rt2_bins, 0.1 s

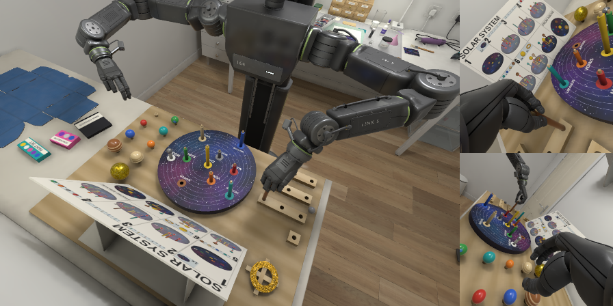R 453 -336 1012, 15 29 -95, 43 84 33, 30, tips 13 18 104, 20 60 105, 5 61 105, -8 34 55, -18 33 50. L 505 212 959, 2 -1 -100, -91 42 -2, 4, tips 13 -31 105, 19 -47 104, 3 -48 106, -8 -33 56, -18 -33 50. Base. Camera 847 221 1488, -57 -23 -79, -45 89 6

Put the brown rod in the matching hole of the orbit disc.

0 128 128 128 128 128 128 159 128 128 128 128 128 128 128 128 128 128 128 128 128 128 128 128 128 142 128 128 128 255 128 128 128 128 128 128 128 128 128 128 128 128 128 128 128 128 128 128
